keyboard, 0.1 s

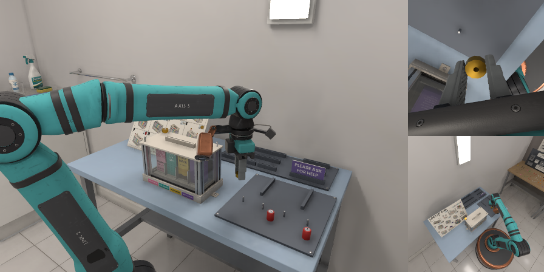R 107 423 748, 0 100 -1, 17 -1 -99, 25. Base. Camera 1377, 0 37 93, 100 1 0

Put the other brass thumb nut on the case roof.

> a10 r15 w20 q4 x25
